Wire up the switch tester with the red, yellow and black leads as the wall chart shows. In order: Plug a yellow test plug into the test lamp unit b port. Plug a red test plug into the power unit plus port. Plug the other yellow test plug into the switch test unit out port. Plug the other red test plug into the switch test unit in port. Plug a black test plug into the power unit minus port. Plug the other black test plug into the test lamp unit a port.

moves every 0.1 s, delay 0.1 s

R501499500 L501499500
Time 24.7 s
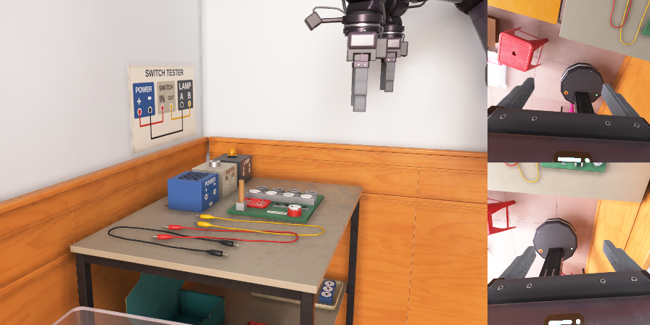C512 R593517555500600500518500598110e661451589 L554519460500600500518500598110e618450417

R501498500 L501498500
R501494499e498494499 L501494499e498495502
R501487499e498487500 L502487499e498488501
R502482499e498482500 L502482500e498482501
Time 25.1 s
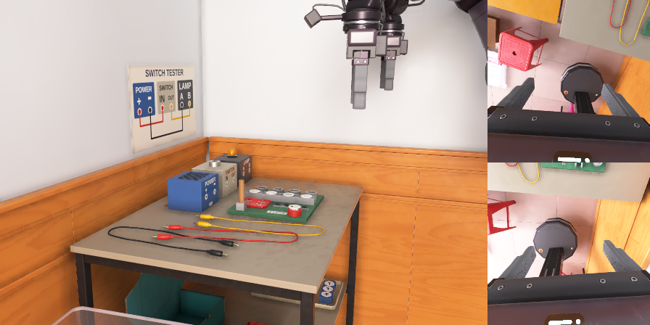C512 R593515555500600500518500598110e661450589 L554517460500600500518500598110e618449418

R502478500e498479499 L502478500e498480503
R501473500e498477496 L501473499e500478505
R501474500e498477496 L501474500e500478505
R501478499e498479498 L501478500e498480503
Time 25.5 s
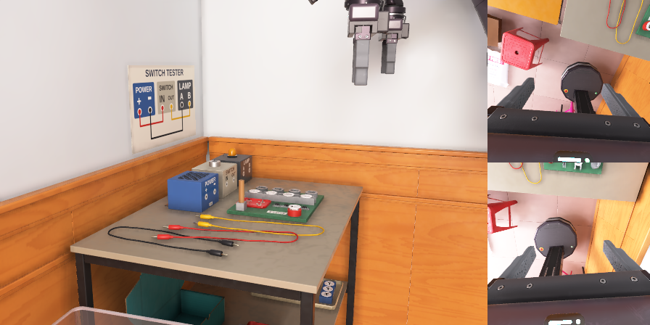C512 R593504555500600500518500598110e662441588 L554507460500600500518500598110e619440418

R501480499e498480499 L501480499e498481502
R501481500e498481500 L501481499e498481501
R502481500e498481500 L501481500e498481501
R502480499e498480499 L502480500e498481502
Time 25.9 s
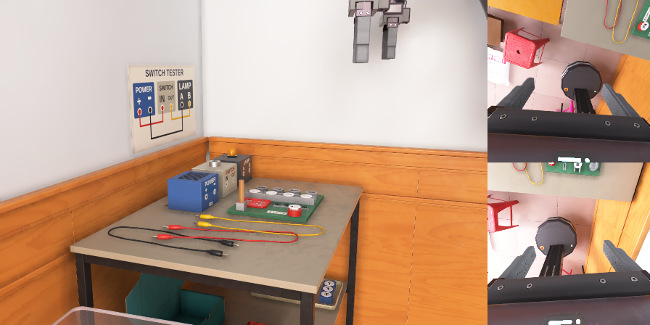C512 R593495555500600500518500598110e662432588 L554498460500600500518500598110e619430418

R501479499e498480498 L502479500e498481502
R501481500e497481500 L501481499e498481502
R501480500e497480500 L501480499e498481502
R501479499e498479499 L501479500e498480502
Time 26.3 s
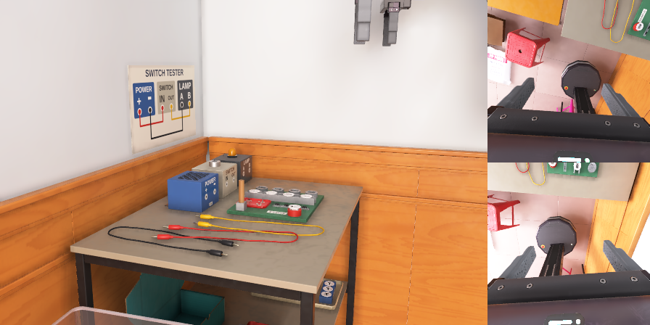C512 R593485555500600500518500598110e662420588 L554488460500600500518500598110e619419418

R502479499e498479499 L501480500e498480502
R502479500e498480499 L502479499e498480502
R501479500e497480499 L502479499e498481502
R501483499e497481501 L502483500e497482501
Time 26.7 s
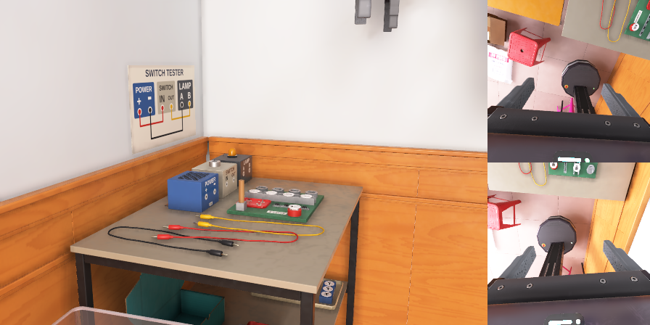C512 R593477555500600500518500598110e662413588 L554480460500600500518500598110e619412418

R501488499e496484503 L501488500e496484499
R501494500 Le496492500
hold
hold
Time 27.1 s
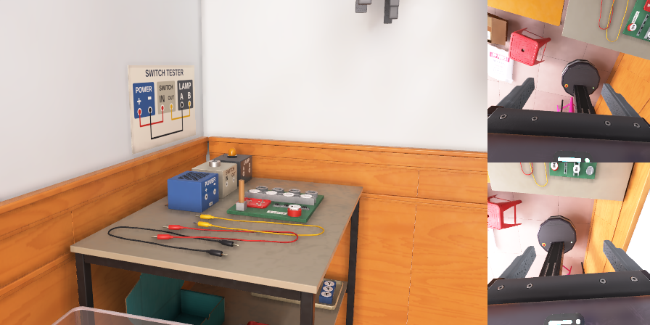C512 R593473555500600500518500598110e661407589 L554476461500600500518500598110e618406417

hold
L502498499
hold
B503500504
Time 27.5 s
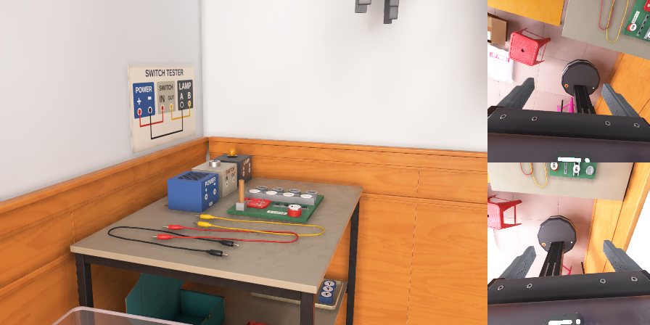C512 R593473555500600500518500598110e661407589 L554476460500600500518500598110e618406417

B509499514
B518498527
B526497538
B533497548
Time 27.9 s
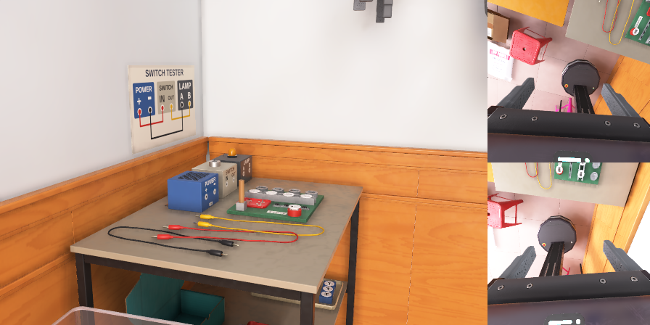C512 R583473550499600500510500599110e646407589 L550475453500600500510500599110e616406415

B539497556
B543497562
B545497566
B545497567
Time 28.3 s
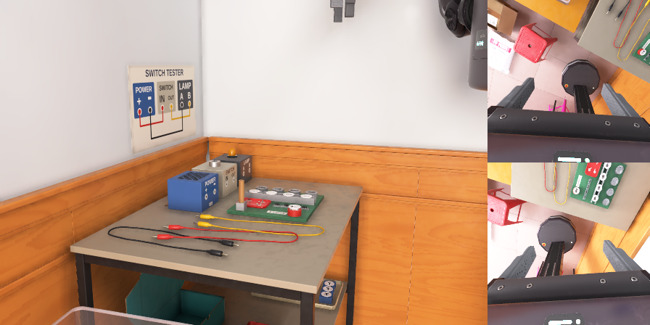C512 R557473537500600500494500600110e620407586 L541476436500600500494500600110e614406410

B544497566
B542497562
B538497556
B533497548
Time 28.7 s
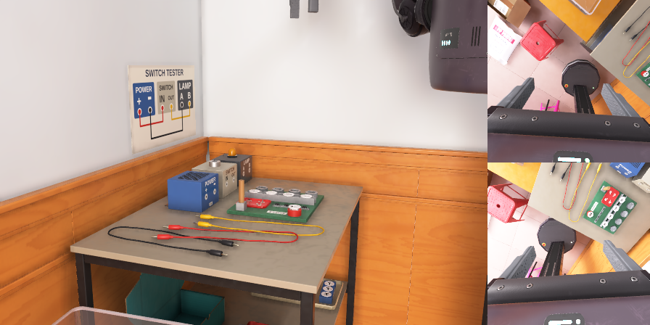C512 R531473514500600500474500597110e583407576 L535476412500600500474500597110e613406402

B526497538
B518498527
L504498502 B509499515
hold
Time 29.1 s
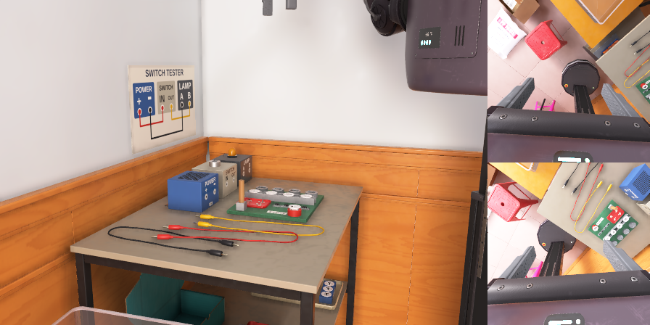C512 R519473500500600500464500593110e560407566 L534476399500600500464500593110e613406396

R504499502
hold
hold
hold
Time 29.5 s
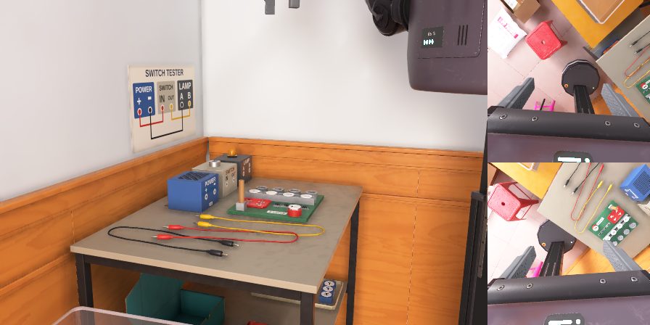C512 R521472501500600500464500593110e560407566 L536475400500600500464500593110e613406396

hold
hold
hold
hold
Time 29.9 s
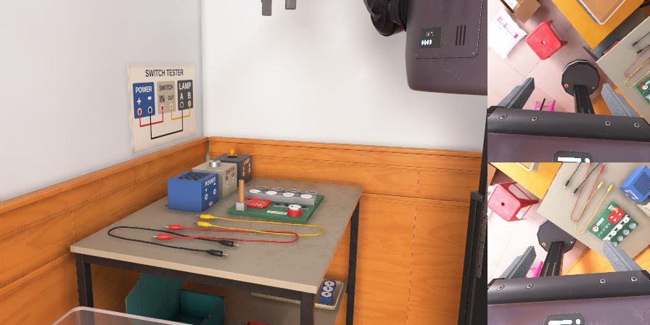C512 R519473500500600500464500593110e560407565 L534476399500600500464500593110e612406397

hold
hold
R497500502
R494499505498501501500
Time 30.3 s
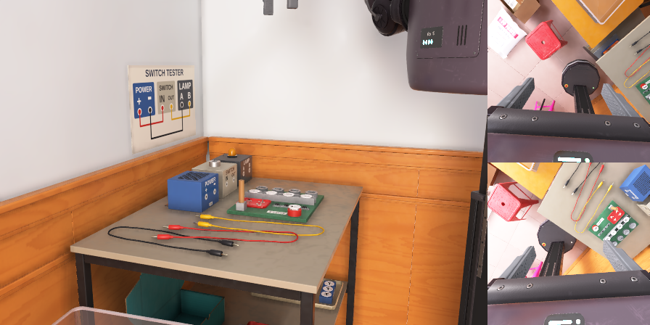C512 R519473501500600500464500593110e560407565 L535476400500600500464500593110e612406397

R490497508497502503500
R486496513496503504500
R482496517495504505500e505505514
R479496521494505506500e507507518
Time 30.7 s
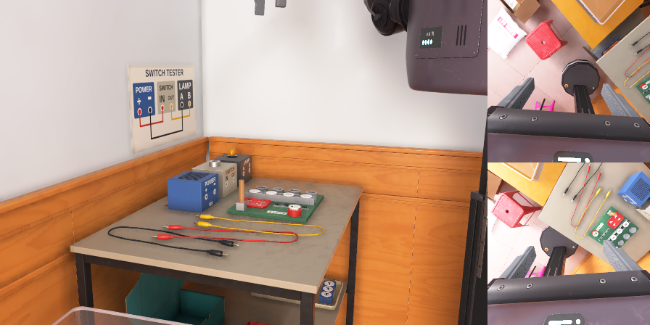C512 R512472506495600494468504595110e561410571 L535476400500600500464500593110e612406396

R475496525493505506500e505511521
R472498529492506507500e505514524
R470501532492507507500e506517526
R469503535491507508500e506521527
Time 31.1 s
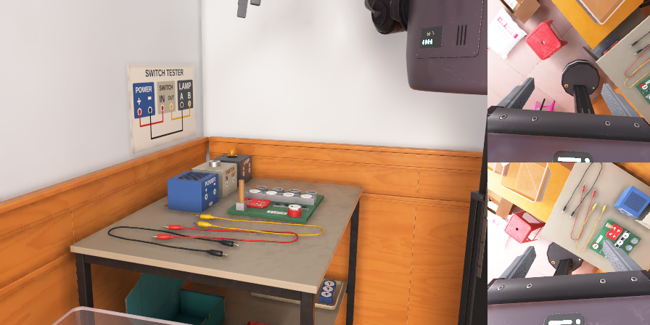C512 R501471516485598484475512596110e563414580 L535476400500600500464500593110e612406396

R469507537490508508500e506526528
R470512539490508508500e505530528
R470519539491509508500e504534527
R471526538490510507500e502537524
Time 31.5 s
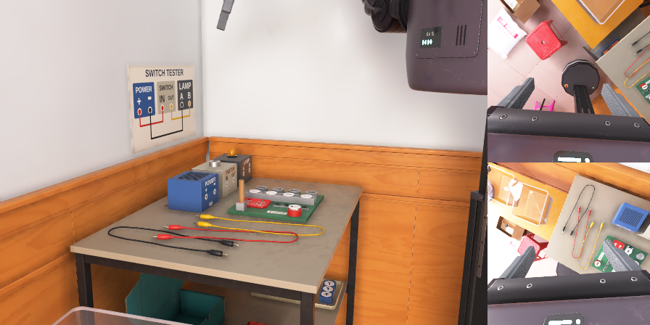C512 R486476533472592472484525596110e567426593 L535476400500600500464500593110e612406396

R473533535490510505500e501540522
R476541531491512502500e498542518
R481547526492513500500e496542513
R486551521493513497500e495540509
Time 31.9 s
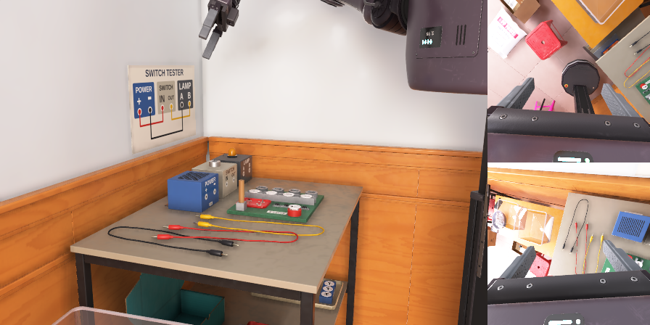C512 R474492548463585464499539592110e567444603 L535476400500600500464500593110e612406396

R491554515494513494500e491536504
R497557510496513492500e491533502
R501559505497512491500e488532499
R504558499498511490500e486534497
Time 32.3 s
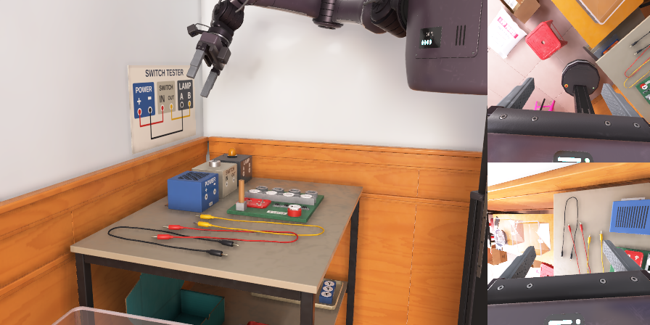C512 R469518554464586464521545587110e564460606 L535476400500600500464500593110e612406396

R506557493500509490500e483533493
R507555488501507490500e481531490
R507551483503506491500e479527487
R508547481504504492500e478524485
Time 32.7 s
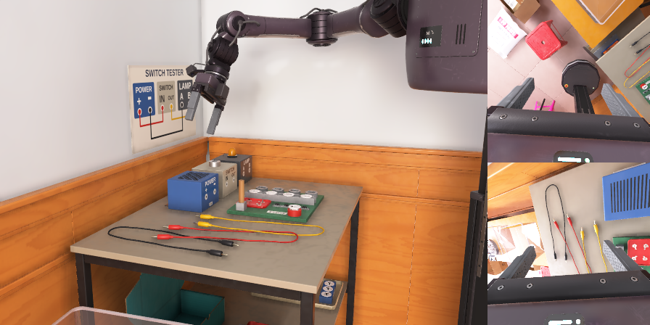C512 R471543550474591468539541583110e558473603 L535476400500600500464500593110e612405396

R509543480505502493500e478517484
R509539481507502494500e479515483
R508533482508501495500e478514481
R508529484508500496500e479511481
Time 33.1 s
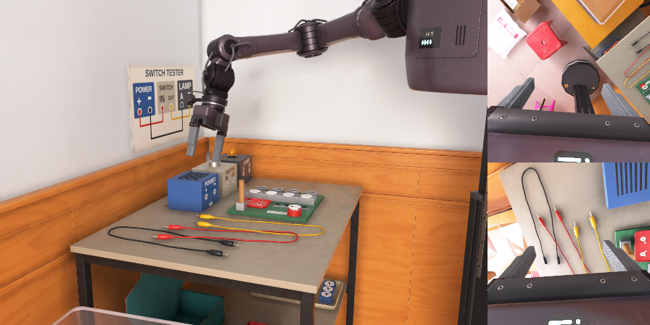C512 R475564541484596479546527585110e547483595 L535476400500600500464500593110e612406396

R505524486508499497500e480507481
R504521489509498498500e481505481
R502517492509498499500e482502482
R501512493508499500500e484501483
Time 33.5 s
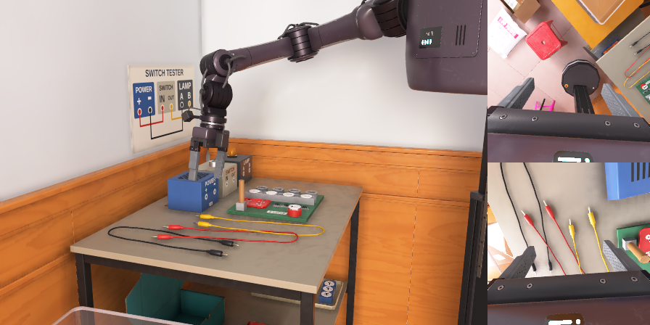C512 R476574536487599491544514589110e540484587 L535476400500600500464500593110e612406396

R500509495508499501500e486498485
R500507497508498501500e487498485
R498504498507498501500e489498487
R498503499505499501500e491499489
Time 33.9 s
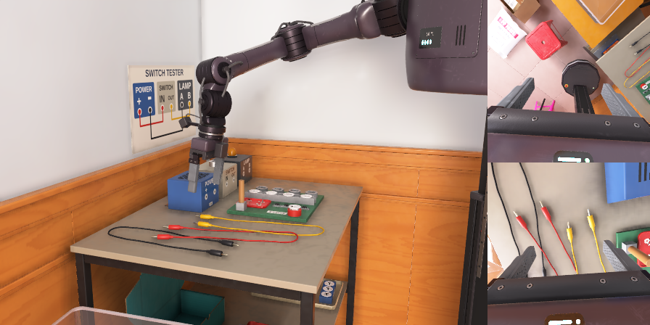C512 R475577535486599501542505590110e536484583 L535476400500600500464500593110e612406396

R499502500504499501500
R500501500503499501500
R500499499502500501500
R501499500
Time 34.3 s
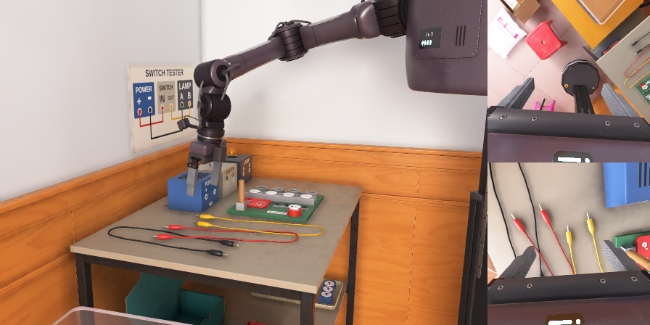C512 R474579535485599507541500591110e533484580 L535476400500600500464500593110e612406397

hold
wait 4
R502498499
hold
R502498499
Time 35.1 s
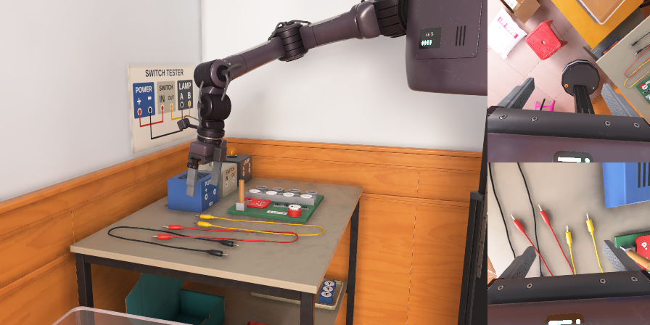C512 R474579535485599507541500591110e533484580 L535476400500600500464500593110e612406397

hold
hold
R502507499500500501460
R502516499500500501460
R502524499500500500460
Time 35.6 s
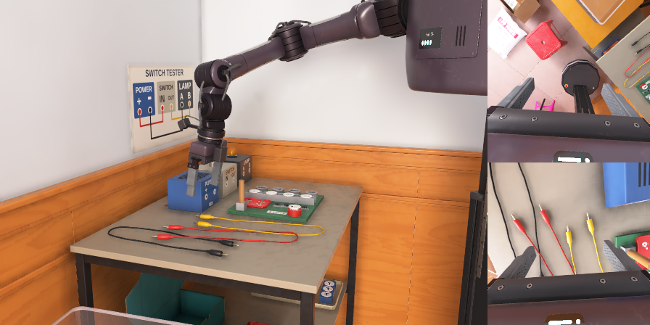C512 R474581534484598507542500591110e533485579 L535476400500600500464500593110e612406397

R502526498e495508489
R503521498
R502512498500499501460
R502506499500499500460
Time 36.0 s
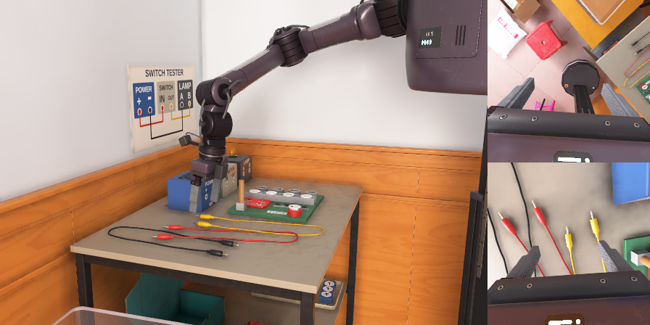C512 R474590534484598507542500591088e532487576 L534476400500600500464500593110e612406396

R502501500500500500461
hold
hold
hold
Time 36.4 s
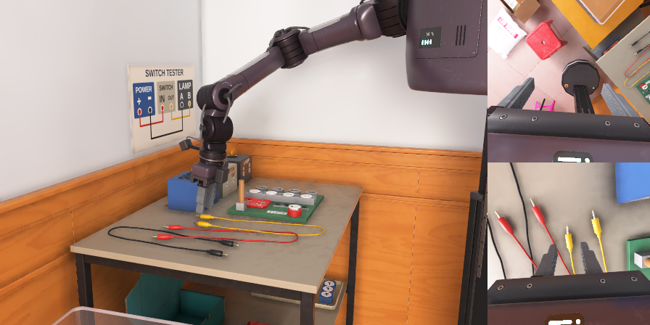C512 R475592534484598507541500591034e532488576 L535476400500600500464500593110e612406396

hold
R501507500500498500495
R501516500501496500500
R502519500501497500500
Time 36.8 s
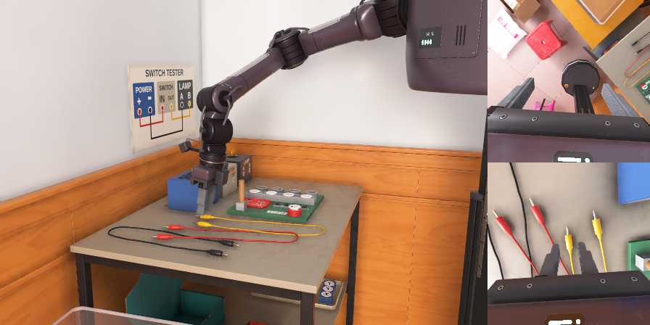C512 R475596534484598507538500592029e532490575 L535476400500600500464500593110e612406396

R501517499500498500500
R501513499
R501507499
R501503500
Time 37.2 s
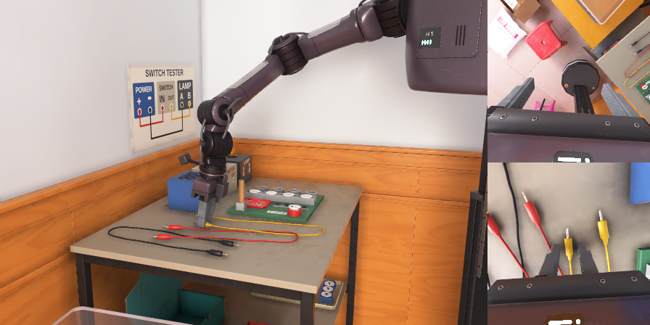C512 R475602534484599507537499593029e532493572 L534476400500600500464500593110e612406396

R502500500
hold
R501498500500500500471
hold
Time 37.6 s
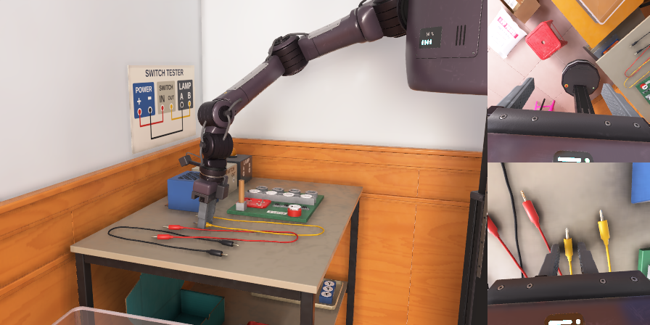C512 R475603534484599507537499593029e532493572 L535476400500600500464500593110e612406396

hold
hold
hold
hold
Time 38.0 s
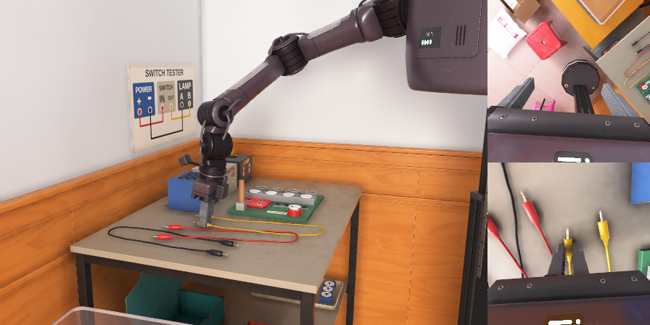C512 R475603534484599507537499593011e532493572 L535476400500600500464500593110e612406396

hold
hold
R501486501
R501471502
R500459505
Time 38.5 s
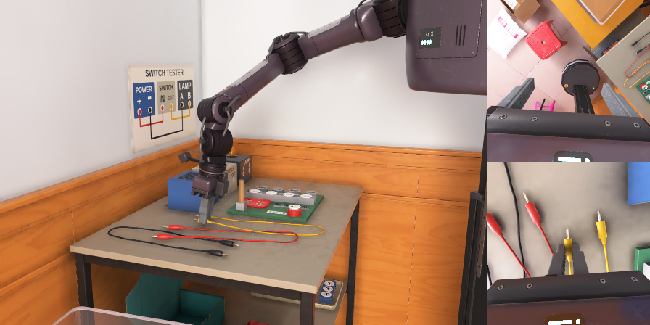C512 R475596534484598507537500593011e532490575 L534476400500600500464500593110e612406396

R500452508500500501500e504478516
R498448510500499507500e510475523
R497447510501499513500
R496447510502500516500
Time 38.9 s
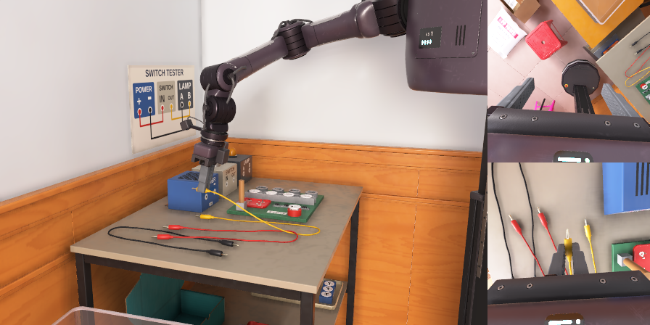C512 R473574539473596507535503593011e538480586 L535476400500600500464500593110e612406396

R495448512502500517500
R494449517503500517500
R495453522503500515500
R495465533504500511500
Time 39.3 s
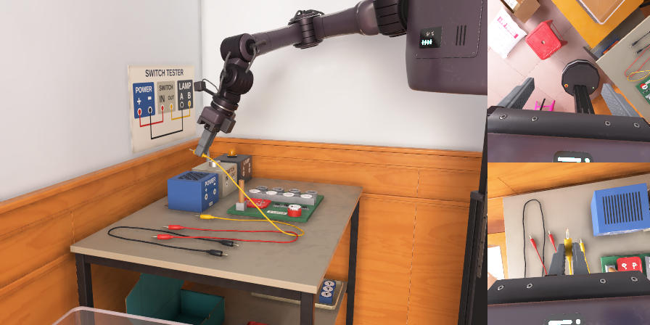C512 R471554545453588509534508594011e546475595 L535476400500600500464500593110e612406396

R497480544505501506500
R504491549505501502500
R512497550505501500500
R519499549504500499500
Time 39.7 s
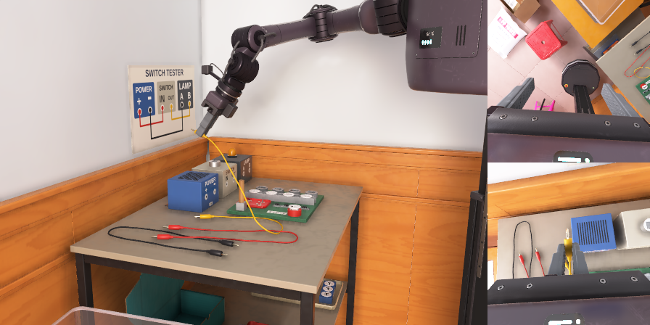C512 R470547564446583516534505594011e559470604 L534476400500600500464500593110e612406396

R522499548504500499500
R524499547505501499500
R525499547505501498500e531493508
R525499546504501498500e531493506
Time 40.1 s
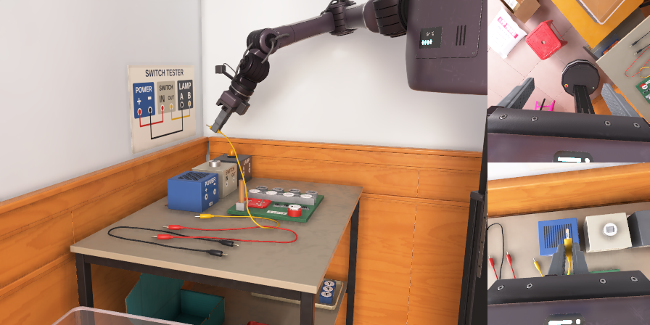C512 R480547586448582522535497594011e574465610 L535475400500600500464500593110e612406396

R525499547504501498500e530492504
R525499547504501497500
R525499546504501497500
R526499546504501498500
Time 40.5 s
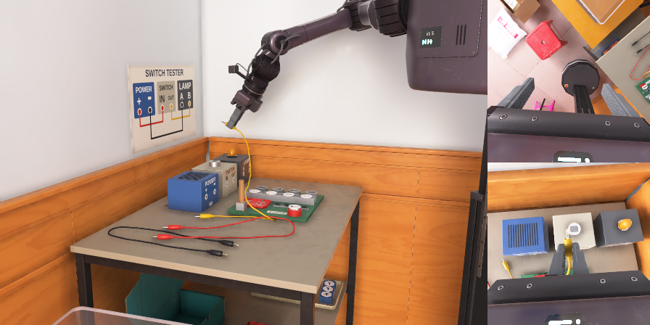C512 R490547608452583527536490593011e589461612 L535476400500600500464500593110e612406396

R526499547504500498500
R525499546503500497500
R525502546503501496500
R524508545501501495500e507499499
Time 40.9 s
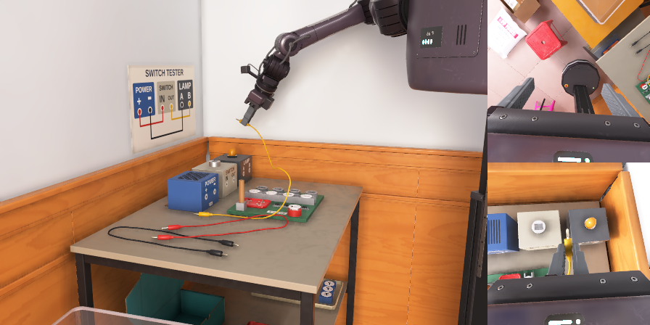C512 R500547629455583532536484592011e599456611 L535476400500600500464500593110e612406396

R524516542498501494500
R521527536495500492500
R517537529492500490500
R513544520489500490500
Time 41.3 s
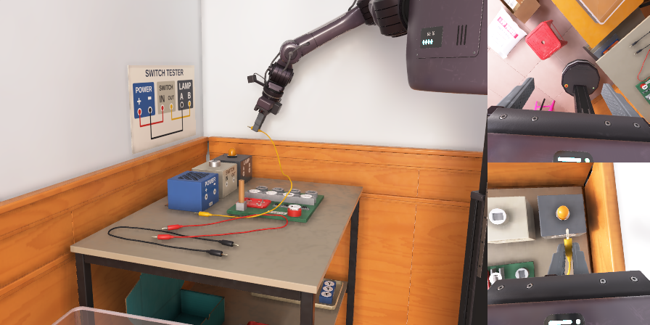C512 R509557647465589528535485593011e599457611 L535476400500600500464500593110e612406396

R510549512487500489500
R507550506487500489500
R505547503489500491500
R503538503494500495500
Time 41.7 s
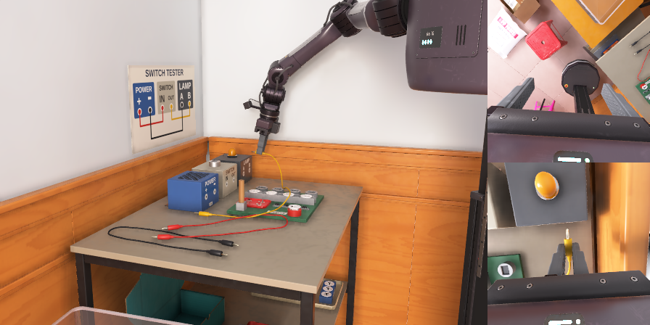C512 R513582652482598508533499594011e574467610 L534476400500600500464500593110e612406396

R502527503
R502519501
R502513500
R501506500
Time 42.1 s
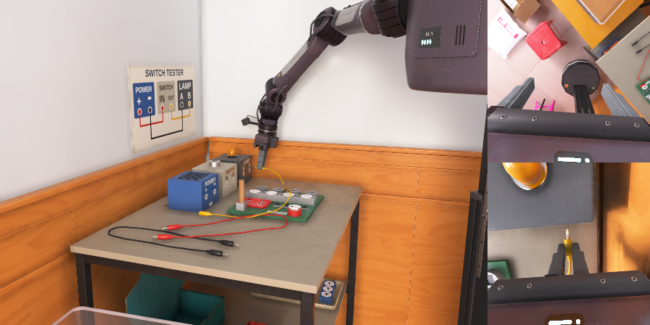C512 R513592653484599506533499594011e566471607 L535476400500600500464500593110e612406396

hold
hold
hold
hold
hold
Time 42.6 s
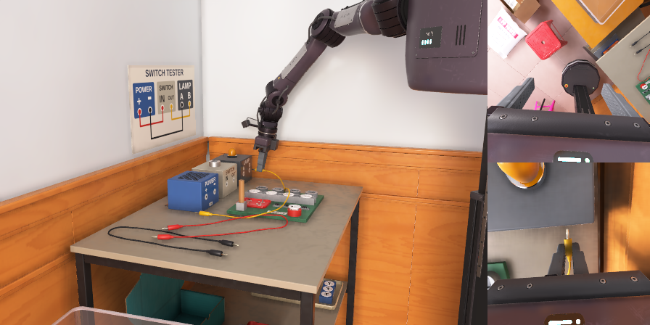C512 R513593653484598506533499594011e565472606 L535476400500600500464500593110e612406396

R500500499499500500500
R498501500
R497501500
R497500501500501500500
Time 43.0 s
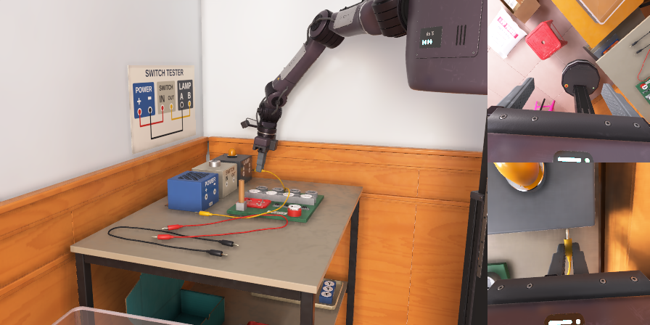C512 R512594653484599505533500594011e563474606 L535476400500600500464500593110e612406396

R497499502
R495498501
R493498502
R491498503
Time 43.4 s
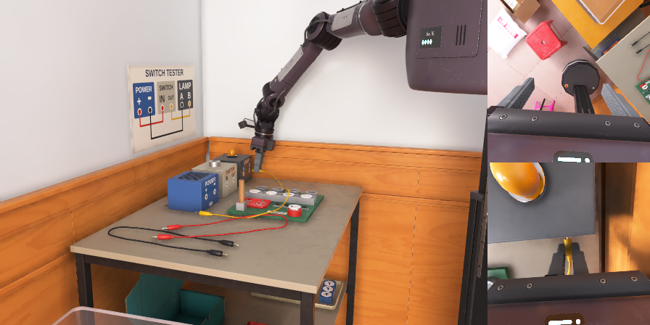C512 R510594654485599505534500594011e561475605 L535476400500600500464500593110e612406396

R488498505
R486498506
R486498505
R486499506502500503500
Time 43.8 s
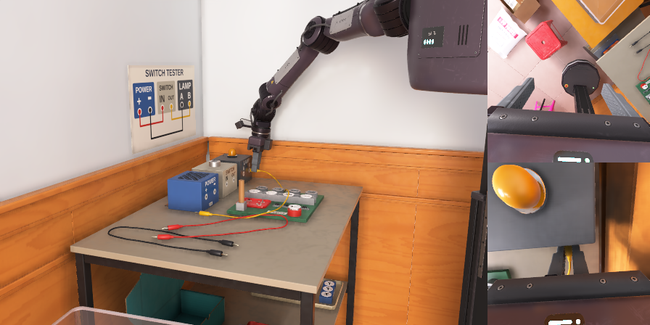C512 R508594655487599504534501594011e557479602 L535476399500600500464500593110e612406396

R487499506
R490498504
R495498502
R500498500
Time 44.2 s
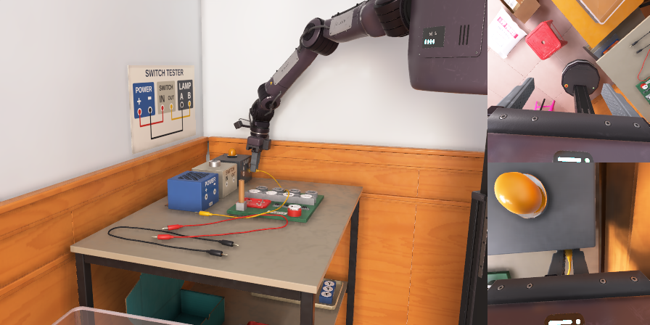C512 R507594655487599504533500594011e556480602 L535476400500600500464500593110e611406397

R502498499
R502498499
hold
hold
